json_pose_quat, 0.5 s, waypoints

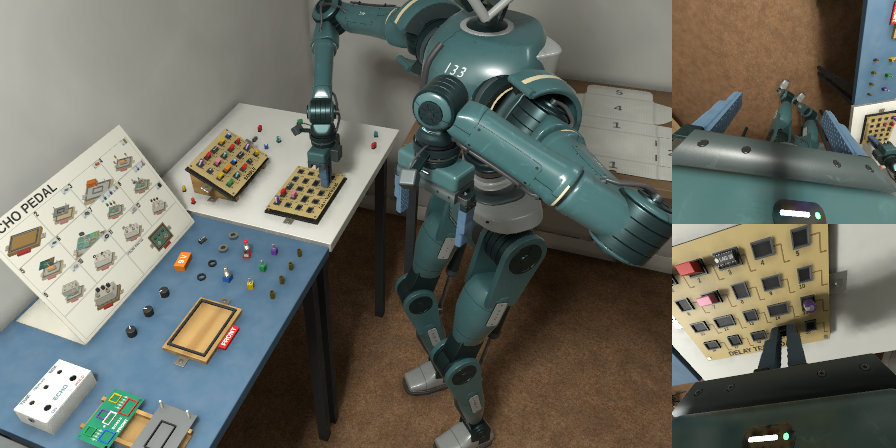R 304 -257 884, 0 0 -100, -63 -77 0, 9. L 292 338 1209, 0 0 -100, 43 -90 0, 110. Base. Camera 628 986 1817, -20 -74 -65, -95 30 -4
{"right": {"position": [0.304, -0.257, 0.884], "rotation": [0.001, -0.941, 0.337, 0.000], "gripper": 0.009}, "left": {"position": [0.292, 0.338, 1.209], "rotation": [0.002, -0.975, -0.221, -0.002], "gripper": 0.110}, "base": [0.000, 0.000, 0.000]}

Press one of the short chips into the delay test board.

{"right": {"gripper": 0.019}, "left": {"position": [0.293, 0.337, 1.209], "rotation": [0.003, -0.975, -0.220, 0.000]}}
